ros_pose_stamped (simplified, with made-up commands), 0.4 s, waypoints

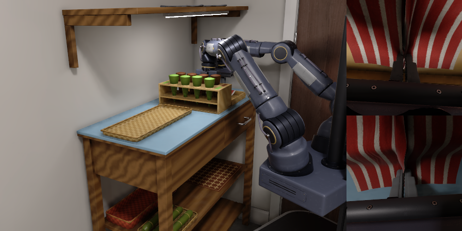R 620 -48 14, 4 -9 -99, 93 36 0, 2. L 557 119 20, -5 14 -99, -93 -36 -1, 4. Base. Camera -595 1133 412, 78 -55 -30, -59 -81 -2
right_pose: {position: {x: 0.6197, y: -0.0477, z: 0.0140}, orientation: {x: 0.566, y: 0.823, z: -0.029, w: 0.041}}
right_gripper: {position: 0.0020}
left_pose: {position: {x: 0.5566, y: 0.1195, z: 0.0204}, orientation: {x: -0.821, y: 0.565, z: 0.060, w: 0.045}}
left_gripper: {position: 0.0039}
base: {forward: 0.0000, left: 0.0000, turn_left: 0.000}

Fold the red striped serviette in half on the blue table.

right_pose: {position: {x: 0.6203, y: -0.0481, z: 0.0180}, orientation: {x: 0.566, y: 0.823, z: -0.031, w: 0.040}}
right_gripper: {position: 0.0000}
left_pose: {position: {x: 0.5565, y: 0.1198, z: 0.0234}, orientation: {x: -0.821, y: 0.566, z: 0.062, w: 0.045}}
left_gripper: {position: 0.0061}
base: {forward: 0.0000, left: -0.0001, turn_left: 0.000}
